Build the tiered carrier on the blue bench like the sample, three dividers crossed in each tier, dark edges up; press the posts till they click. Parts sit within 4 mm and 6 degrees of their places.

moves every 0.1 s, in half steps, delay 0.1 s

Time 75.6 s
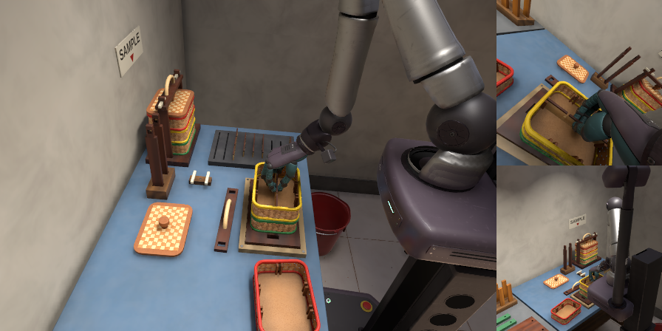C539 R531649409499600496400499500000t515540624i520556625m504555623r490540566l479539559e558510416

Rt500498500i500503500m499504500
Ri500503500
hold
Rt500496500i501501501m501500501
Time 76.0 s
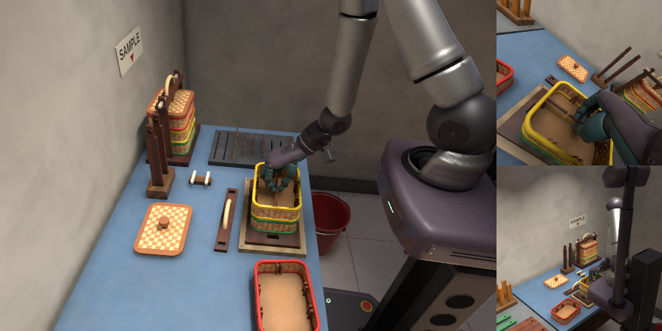C539 R531649409499600496400499500006t515538624i520559625m503558623r490540566l479539559e558510417

Rt500496500i502501500m502500501
Rt500496500i502501500m502501501
Ri502501500m502502501
hold
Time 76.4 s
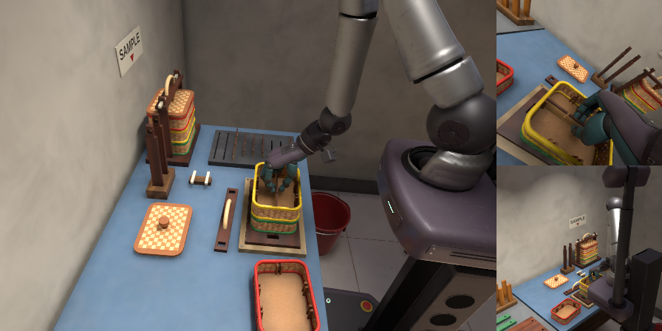C539 R531649409499600496400499500010t515534624i522560625m505559624r490540566l479539559e558510416

hold
hold
hold
hold
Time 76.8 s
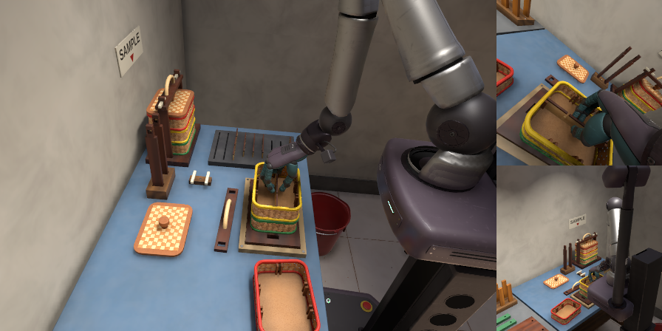C539 R531649409499600496400499500012t515533624i523560625m506560625r490540566l479539559e558510416

hold
hold
R502476502
R503452504
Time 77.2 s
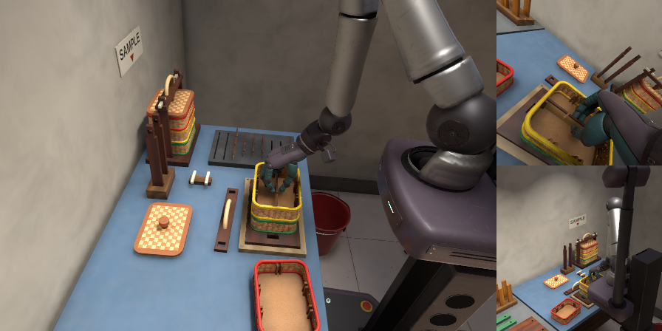C539 R531648409499600496400499500012t515533624i523560625m506560625r490540566l479539559e558510416

R504432511
R508426525
R516440556502502500500
R523458587
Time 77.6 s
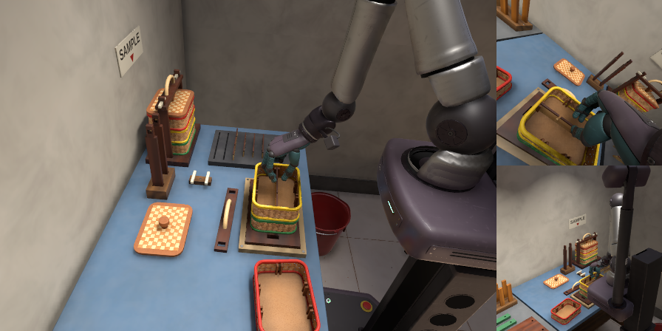C539 R532638412499600496400499500012t515533624i523560625m506560625r490540566l479539559e569500411

R530484617
R533502630502502500500
R536518636502504500500
R538524638
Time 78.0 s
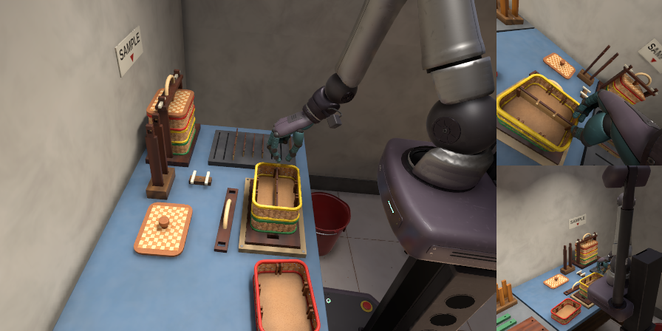C539 R536637432499600497400499502012t515533624i523560625m506560625r490540566l479539559e576501418

R538530638
R538530636502502500500
R536530636
R536530636504502497500
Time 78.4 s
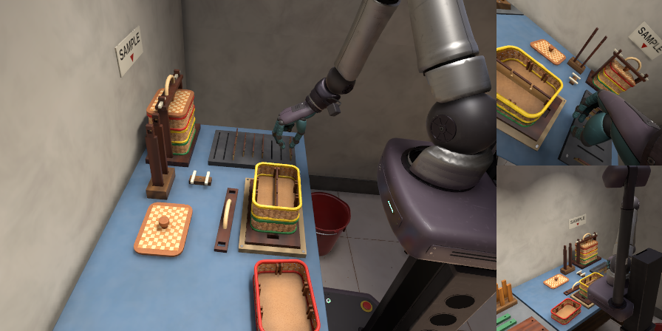C539 R542641453499600498400499503012t515533624i523560625m506560625r490540566l479539559e577508428

R535532634e504560560
R535538634502504500500
R535546630502504500500
R533556622
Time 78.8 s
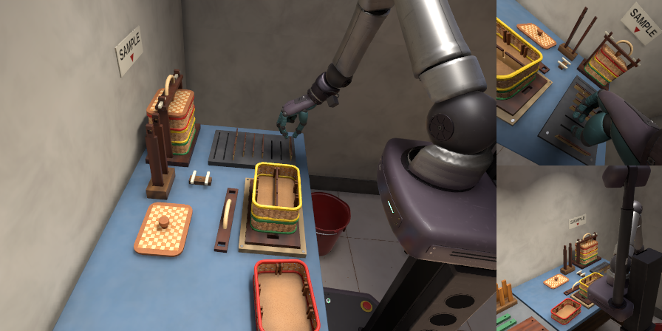C539 R547646472499600498400499504012t515533624i523560625m506560625r490540566l479539559e577515435

R528568601504502499500
R521576574
R513576542
R507568519502502500500
